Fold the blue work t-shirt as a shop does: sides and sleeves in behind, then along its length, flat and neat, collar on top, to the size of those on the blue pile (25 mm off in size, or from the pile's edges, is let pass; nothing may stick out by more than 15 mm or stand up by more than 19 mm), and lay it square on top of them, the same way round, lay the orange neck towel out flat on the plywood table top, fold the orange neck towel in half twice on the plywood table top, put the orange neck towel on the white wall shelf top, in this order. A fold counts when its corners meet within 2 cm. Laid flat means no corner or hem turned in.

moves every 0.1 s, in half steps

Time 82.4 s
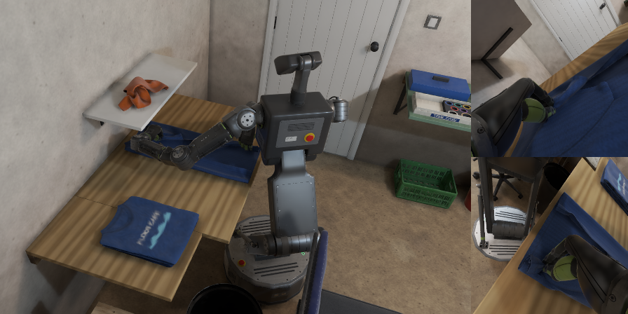C541 R541828647510595529471531409000t515540625i522551626m505550626r487547621l472549609e610784683 L423824655518582554475557421000t514458624i522448626m504451626r487453622l472451609e463783567

R501498492502500500500 L501498492502500500500
R499500490504500500500 L501496490
R497500490504500500500 L499496490
R497498490504500500500 L499496490
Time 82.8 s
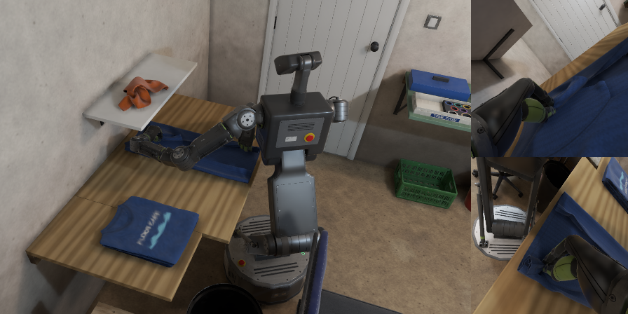C541 R541828645510594532471533410000t515540625i522551626m505550626r487547621l472549609e609784682 L423824653518582555475557422000t514458624i522448626m504451626r487453622l472451609e464783566

R499498492 L501496492
L503496494
R502498498
hold
L502498500
hold
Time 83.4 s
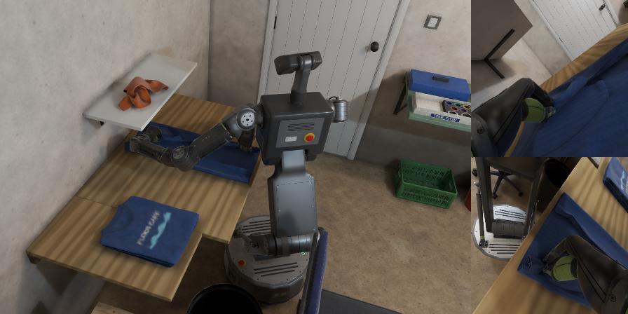C541 R540828645510594532471534411000t515540625i522551626m505550626r487547621l472549609e608784682 L422824653518582555475557422000t514458624i522448626m504451626r487453622l472451609e464783566

hold
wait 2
R502498496t507545473i495473485 L500496496t507457473i497526486m501514491
R501498492498500500500t504531484i497484492m500495496r499506501l498506501 L501494492498500502500t505470483i498515492m501505495r499493501l499494501
R499498490496500500500t501503497i499507500m499512500r499515501l498517501 L499494490t502499497i499495499m500489499r499482502l498485502
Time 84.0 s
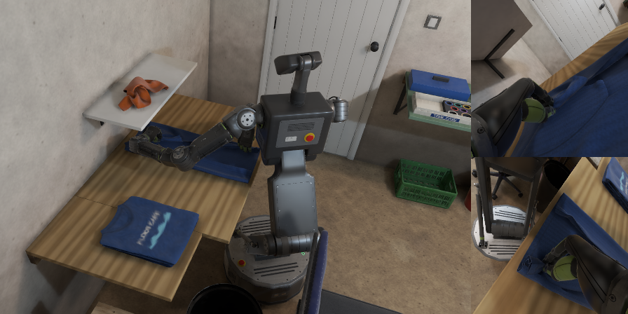C541 R540828644510594531471533410000t515540624i522552626m505552626r487550622l471552610e608784681 L422824652517583554475556421000t514457624i521446626m505449626r487450622l472448610e464783565

R499498492496500502500t500482500i500520500m499518500r499524501l500524500 L499494490498500502500t501520500i500480500m499474501r499473501l499478501
R499498492496500502500t500477501i499521500m499522500r500517500 L499494492498500502500t500526501i500481500m499478500r500483499l501480499
R499496492496500502500t500476501i499519499r502510499 L501496492t500525501i500482499m500484499r502492498
R499496490496500502500t500490500i499508499m500507500r501506499l501506499 L501496492498500500500t500510500i500493499m500495499r501496499l502493499e494488497
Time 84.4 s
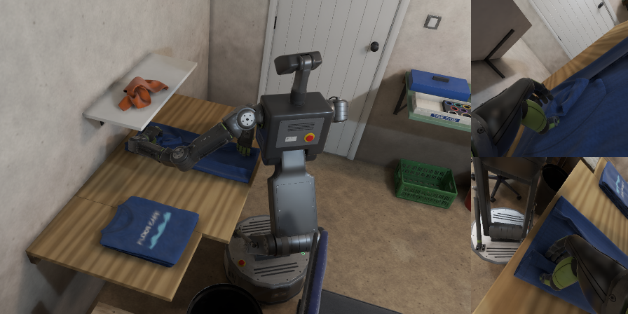C541 R540828642509595529471530409041t515519624i521575626m504574625r487571622l472574610e607785681 L421824650516583553475555421040t515481624i521426625m504426625r487429622l472426609e464782564

R499498490t500498500i500502499r501505500 L501496490496500502500t500502500m500499500r501496500e492490497
R499498490496500502500i500499500 L499494492i500501500e496492498
R499498492496500502500 L501494492498500502500t500499500
R499498492496500502500t500501500 L499494492t500499500
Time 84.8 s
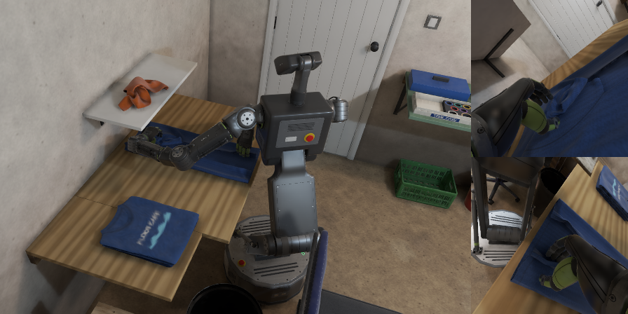C541 R539828640509596526471527408041t515519625i521575625m504575626r488575622l472577609e607786680 L421823648516585551474553419041t515481624i521426625m504425625r488425622l473423610e463779563

R499498492496500502500 L499496492496500500500
R501498492496500502500 L499496490496500500500
R501498492 L501494490498500502500
R499498492498500502500 L501494492498500502500
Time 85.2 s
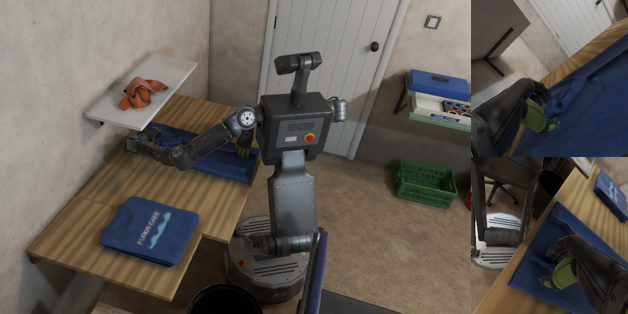C541 R538828638508597523470525408041t515519625i521575625m504575626r488575622l472577609e607787680 L420823646515586549474551418040t515481624i521426625m504426625r488425622l473423610e463778562

R499496492496500502500 L501496492
R501498494 L501496494498500502500
hold
hold
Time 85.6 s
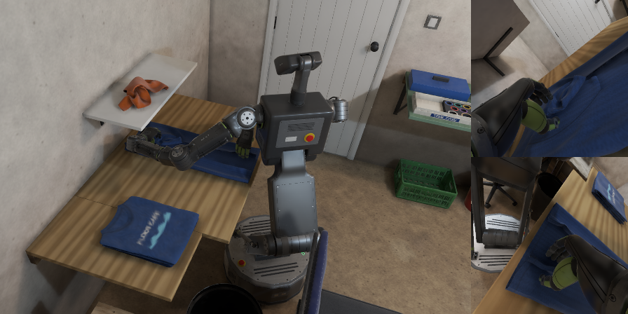C541 R538828637507597522470523407041t515519625i521575625m504575626r488575622l472577609e607787679 L420823645515587548473550418040t515481624i521426625m504426625r488425622l473423610e463778561

R502498500
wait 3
R502498502 L502498502
hold
hold
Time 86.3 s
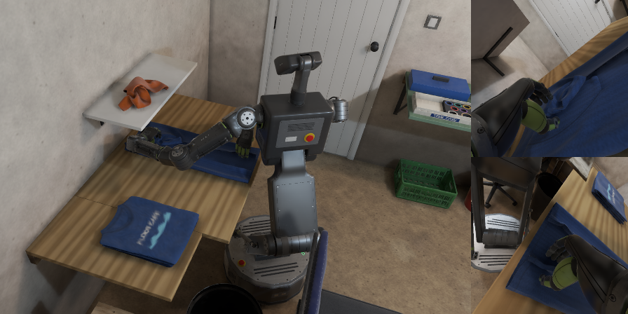C541 R538828637507597522470523407041t515519625i521575625m504575626r488575622l472577609e607787679 L420823646515586548473550418040t515481624i521426625m504426625r488425622l473423610e463778562

hold
R502496500 L506494503t500489500i500511500m500512500r500512500l500510500
R502494500 L507490509498500500500
R502490502498500502500e497490506 L511488513t500489500i500511500m500513500r500513500l500510500
R502488504e497482510 L512486519498500500500t500490500m500506500r500506500l500506500
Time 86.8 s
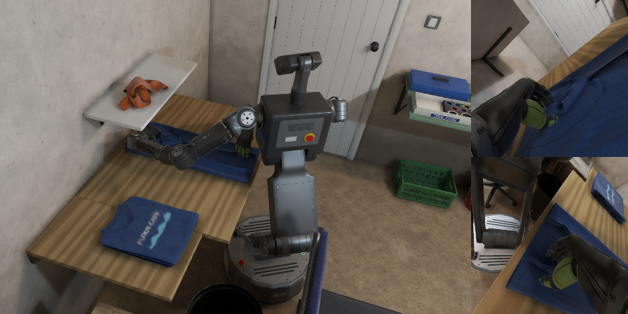C541 R538827637507598521470522407041t515519625i521575625m504575626r488575622l472577609e607786680 L421822647515587547473549417019t515471624i521437625m504437626r488437622l473433610e463777562

R502488504498500502500e497480512 L514486524498500500500t500497500i500504500m500505500r500505500l500506500
R502486504496500502500e497480512 L515486528496500502500t500497500i500505500l500505500
R501484506496502502500 L517488530496500502500t500498499i500502499m500502499
R501482506496502502500 L519488532496500502500t501486496i499506498m500504498
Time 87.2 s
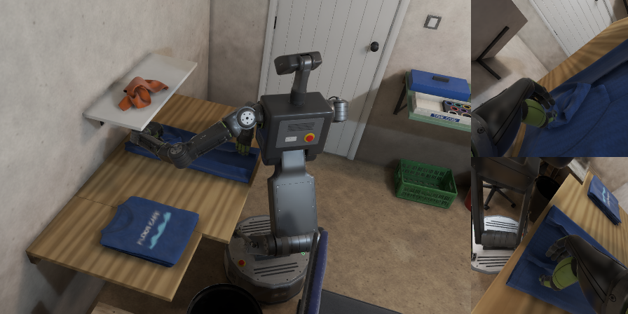C541 R538824638506598519470520407041t515519625i521575625m504575626r488575622l472577609e608782683 L424819653515588545473547416008t515466624i521442625m504442625r488442622l473439610e461775562

R501484506 L518492534t500496499i500502500m500502500
R501484506496500502500e497482510 L520496536498498502500t501489496i500507498m500504499
R499482506e498476514 L522500541496496502500t499506502i500498501m500498501e488490515
R501482506496502502500e499476512 L523502545e488488519
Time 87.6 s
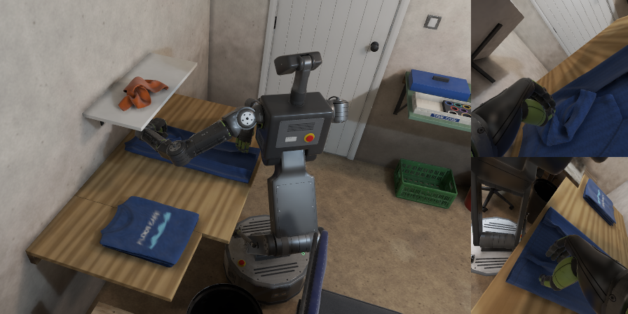C541 R538821640505599516469517406041t515519625i521575625m504575626r488575622l472577609e608779685 L428819661513590542474544414000t516457622i521446624m504445624r488442622l473440610e459774565

R502484504e499480510 L523504547498496502500
R502484504496502502500e499480510 L521508545496496502500
R502484504e499482508 L520510536496496502500
R501482506498500502500e499480508 L517510524498496502500
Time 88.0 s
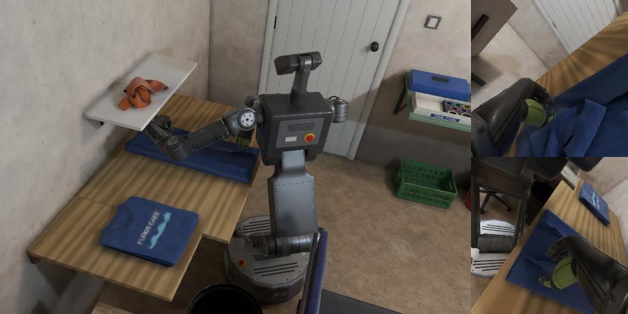C541 R537817641505599513468514406041t515519625i521575625m504575626r488575622l472577609e609775687 L432821671512591540476541412006t515464624i521443625m504443625r488442622l473440610e457772569

R502484504496500502500e499486506 L513512509496498502500
R502486504e500490504 L508512499496498502500
R502486504498502502500e500488504 L505512494496500502500
R502488502498502502500e499484506 L505514490496500502500
